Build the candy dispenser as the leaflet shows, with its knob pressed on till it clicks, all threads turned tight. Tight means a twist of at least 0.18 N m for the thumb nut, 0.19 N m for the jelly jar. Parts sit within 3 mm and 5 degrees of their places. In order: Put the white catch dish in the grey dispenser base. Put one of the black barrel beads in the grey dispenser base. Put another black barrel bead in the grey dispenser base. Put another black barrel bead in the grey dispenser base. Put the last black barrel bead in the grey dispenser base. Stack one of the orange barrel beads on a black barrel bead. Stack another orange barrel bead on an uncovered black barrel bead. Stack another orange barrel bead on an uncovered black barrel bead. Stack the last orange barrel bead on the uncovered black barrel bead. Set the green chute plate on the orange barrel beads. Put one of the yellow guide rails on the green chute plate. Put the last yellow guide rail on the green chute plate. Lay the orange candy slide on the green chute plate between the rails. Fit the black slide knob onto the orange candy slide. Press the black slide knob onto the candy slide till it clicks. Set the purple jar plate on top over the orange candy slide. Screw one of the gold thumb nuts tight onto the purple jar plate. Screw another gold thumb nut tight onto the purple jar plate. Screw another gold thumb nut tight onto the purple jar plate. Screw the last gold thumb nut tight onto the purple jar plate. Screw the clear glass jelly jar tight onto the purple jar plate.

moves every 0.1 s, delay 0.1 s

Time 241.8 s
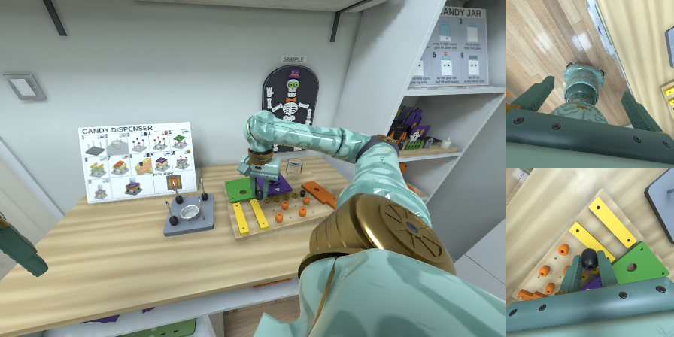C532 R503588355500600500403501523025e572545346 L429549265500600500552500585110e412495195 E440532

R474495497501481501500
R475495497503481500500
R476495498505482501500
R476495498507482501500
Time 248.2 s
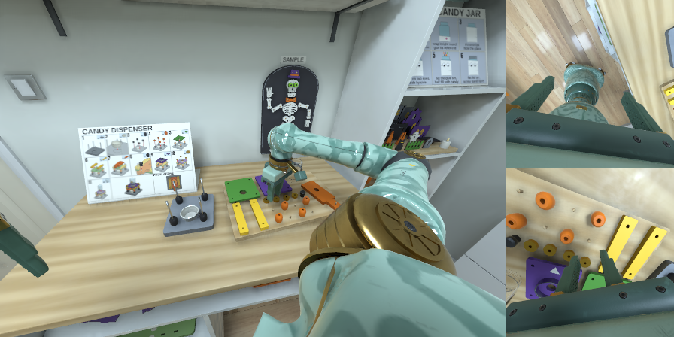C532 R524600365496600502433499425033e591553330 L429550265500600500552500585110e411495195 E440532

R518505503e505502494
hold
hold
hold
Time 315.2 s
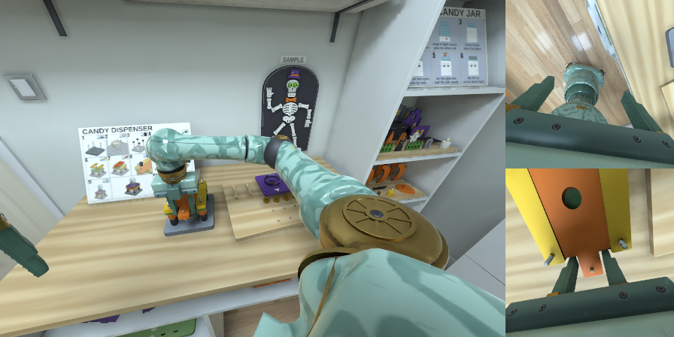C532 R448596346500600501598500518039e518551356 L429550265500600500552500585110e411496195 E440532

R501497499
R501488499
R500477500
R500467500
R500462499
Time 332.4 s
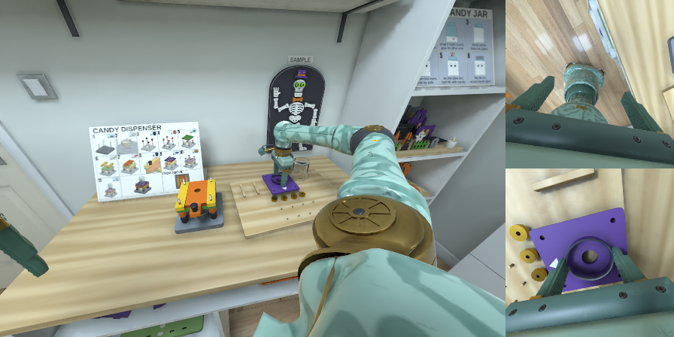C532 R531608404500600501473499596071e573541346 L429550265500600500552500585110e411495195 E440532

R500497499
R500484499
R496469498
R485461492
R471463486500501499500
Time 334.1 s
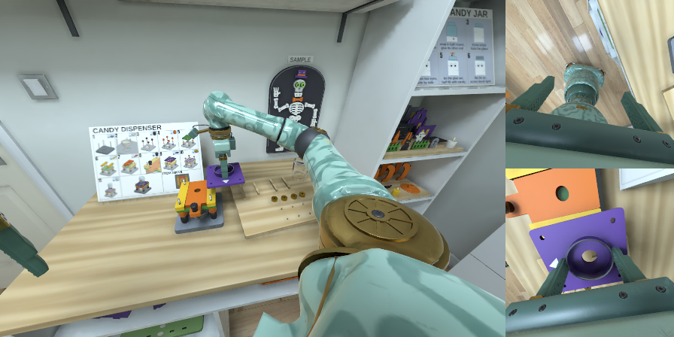C532 R470579378501600501480499598071e533545357 L429550265500600500552500585110e411495195 E440532

R450490477
R453494478500501500500
R466507483500501500500
R481517490
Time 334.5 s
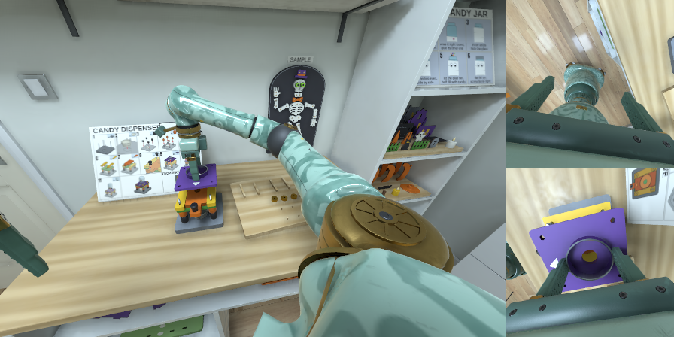C532 R449577369501600500482500598071e516543356 L429550265500600500552500585110e412495195 E440532

R494516497
R499506499
hold
hold
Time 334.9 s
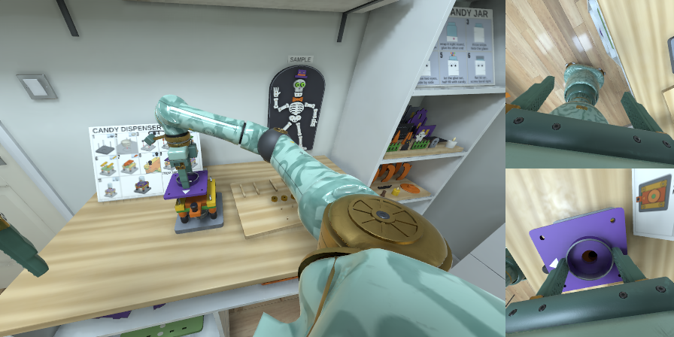C532 R447581368500600500482500598071e515546355 L429550265500600500552500585110e411495195 E440532

R511501502501501500500
R519503504502501501500
R516506504502501501500
R507508501
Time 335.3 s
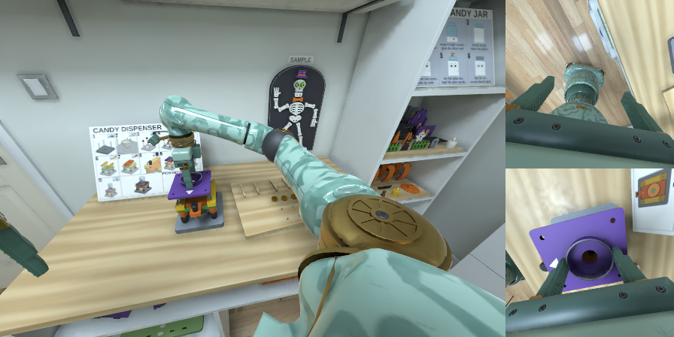C532 R451582369499600502483498599071e521547356 L429550265500600500552500585110e411495195 E440532

R501509500
R500507500
R500503500
hold
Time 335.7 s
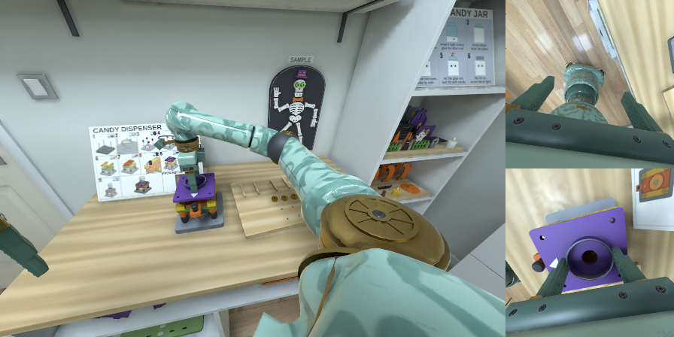C532 R452586369499600502483498599071e522548356 L429550265500600500552500585110e411495195 E440532

hold
hold
R501505499
R501511499
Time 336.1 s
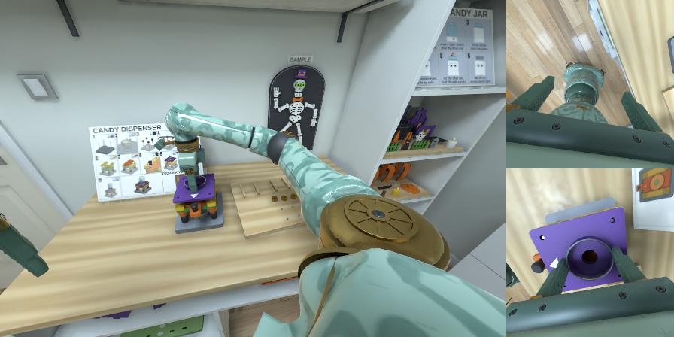C532 R452587369499600502483498599071e522549356 L429550265500600500552500585110e411495195 E440532

R500512500
R500508500
hold
R501501499500500500510
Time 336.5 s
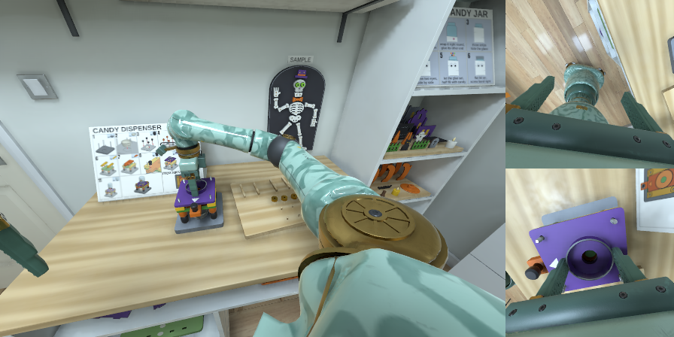C532 R452591369499600502483498599071e522551356 L429550265500600500552500585110e411495195 E440532

hold
R501498500
R503485500500499500500
R508474501500498500460
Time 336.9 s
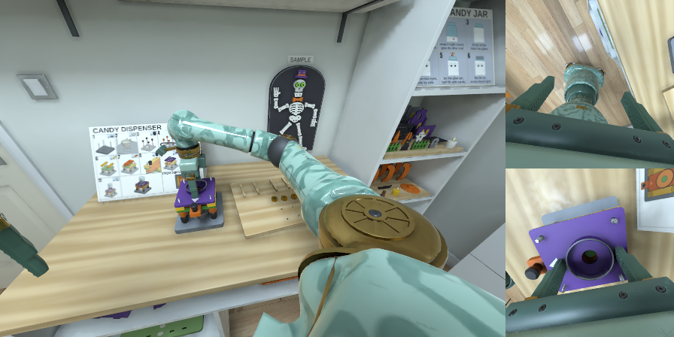C532 R453589369500600502483498598081e522550356 L429550265500600500552500585110e411495195 E440532

R524477503500494500460
R540488505500490500471
R549501507500487500500
R551509507499486500500
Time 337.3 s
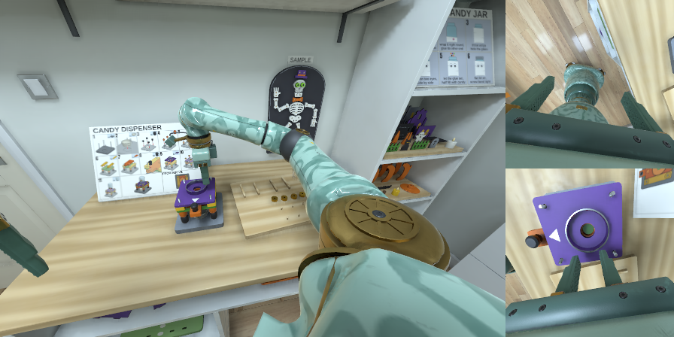C532 R466583371499600503471497596032e535547357 L429550265500600500552500585110e411495195 E440532

R552513507499486500500
R552513507499486500500
R552513507500487500500
R551513506500487500500
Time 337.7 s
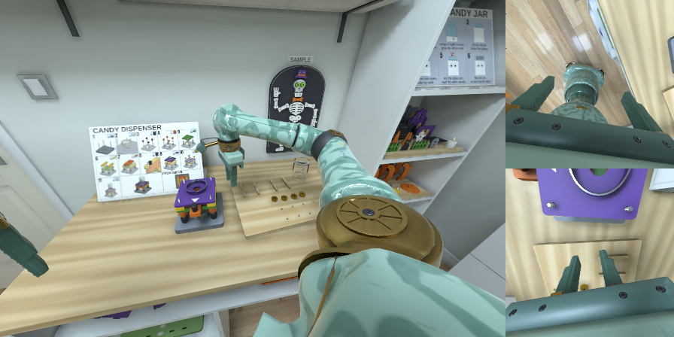C532 R488589373499600502452498588032e557546353 L429550265500600500552500585110e411495195 E440532

R550513506500487500500
R551512507500486500500
R551512508500486499500
R551513507500486499500
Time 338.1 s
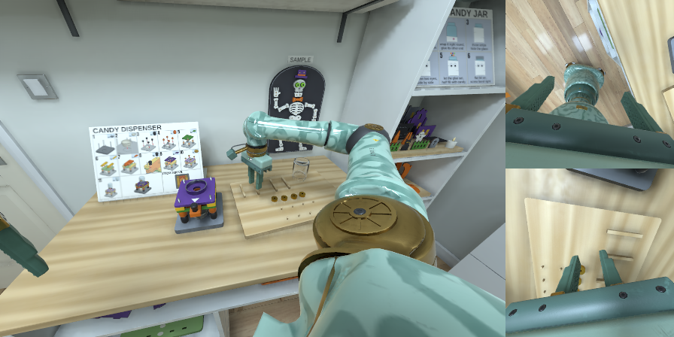C532 R509594376499600501436498577032e574539345 L429550265500600500552500585110e411496195 E440532

R550513507499486500500
R552513507500486500500
R551512507500486500500e525493477
R549511507500487499500
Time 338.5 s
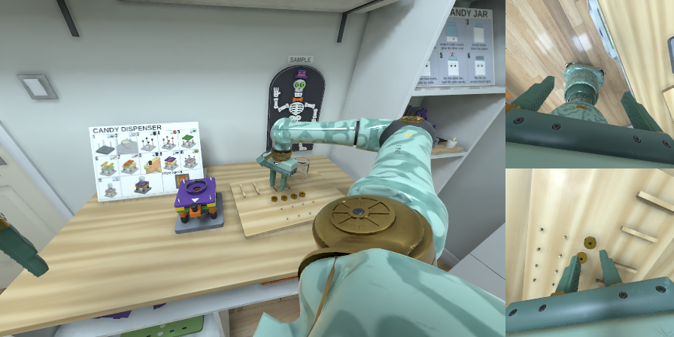C532 R530600379499600500422499563032e586533335 L429550265500600500552500585110e411496195 E440532

R541510506500489499500
R531508504500492500500
R517504502500495500500
hold
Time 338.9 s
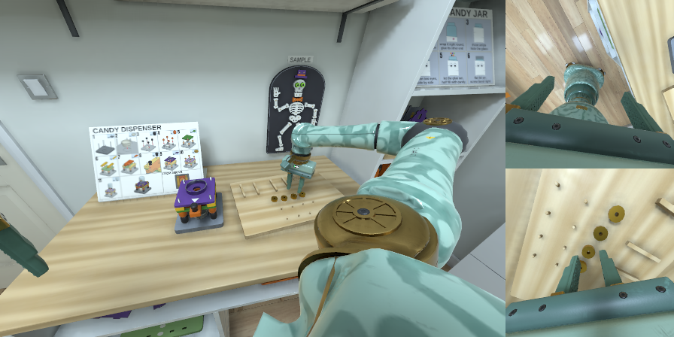C532 R543604380499600500415500553032e591533329 L429550265500600500552500585110e411496195 E440532

hold
hold
R500504500501498499500
R499509501502496499500
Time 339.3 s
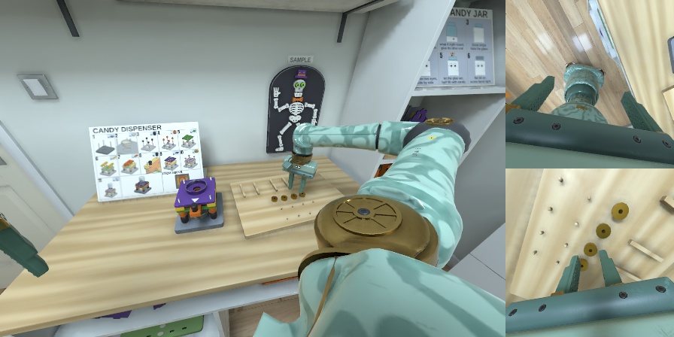C532 R543604380500600500414500552032e591533329 L429550265500600500552500585110e411495195 E440532

R499515501
R500518500
R500517499
R501513499
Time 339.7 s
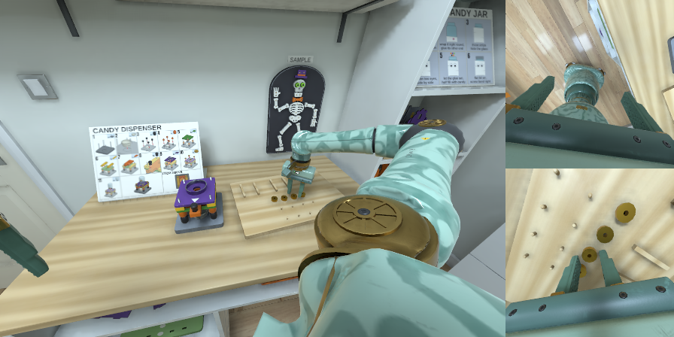C532 R543611381501600501413500549032e590534331 L429550265500600500552500585110e411495195 E440532

hold
R500501500
hold
R500500500500499500484
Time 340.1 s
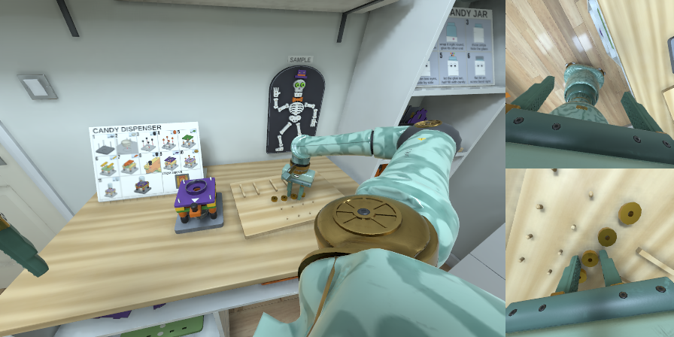C532 R543613381501600501413500549032e590534331 L429550265500600500552500585110e411495195 E440532

hold
hold
hold
R499492499e502502498
R497477499500499500500
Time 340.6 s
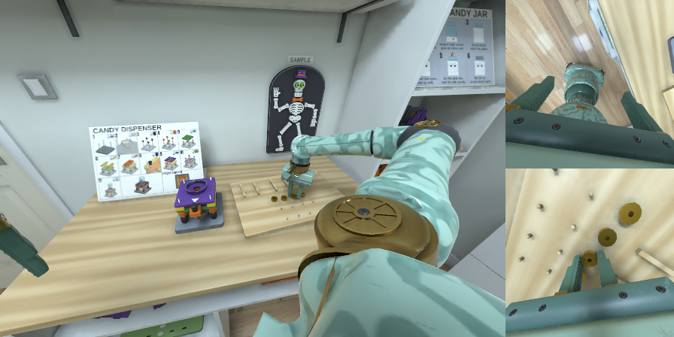C532 R543613381501600501412500548025e590534331 L429550265500600500552500585110e411496195 E440532

R485469499500495500500
R467472497500488500500
R453479496500483500500
R447484496500480500500
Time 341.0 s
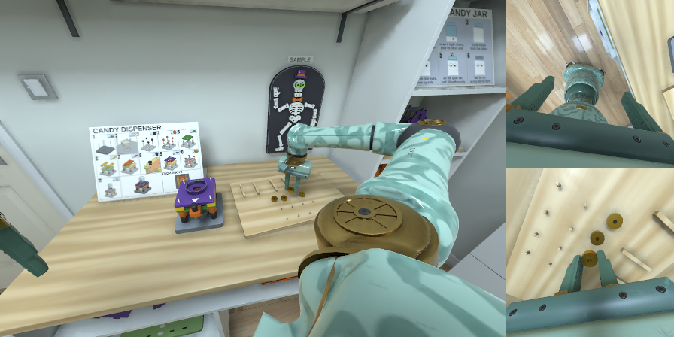C532 R534602380501600502408500538025e586534335 L429550265500600500552500585110e411495195 E440532

R446486496500480500500
R446486496499480501500
R447486496499481501500
R447485496500480501500
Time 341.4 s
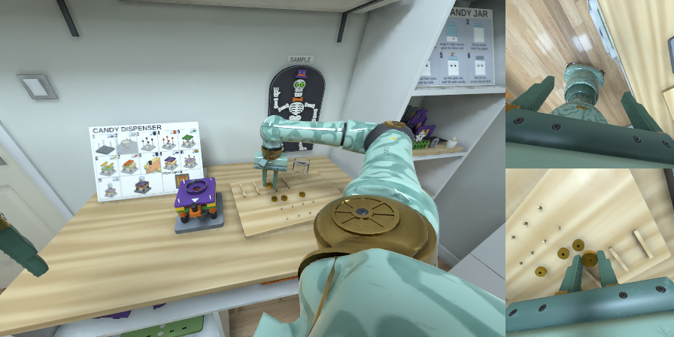C532 R512596379500600501401500511025e573540346 L429550265500600500552500585110e411495195 E440532

R446485496500480500500
R446486496500480500500
R447486496500480501500e452510516
R447486496501480501500
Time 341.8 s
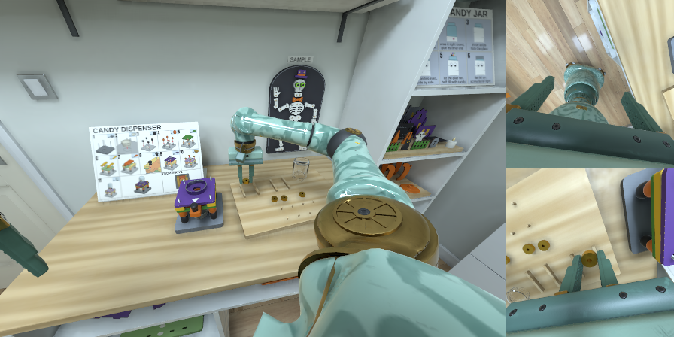C532 R489590378500600500402500482025e554547354 L429550265500600500552500585110e411495195 E440532

R447485497501481501500
R446486496500481500500
R446485496500480500500
R447485496501480501500
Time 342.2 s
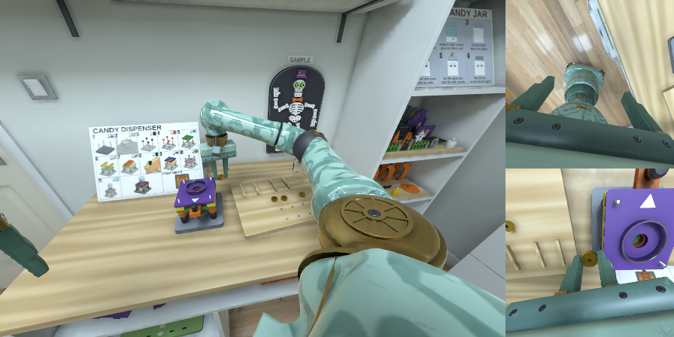C532 R467584377500600500410500456025e531548357 L429550265500600500552500585110e411495195 E440532

R454491496501483501500
R466502497500488501500
R481507499500493501500
R493506500
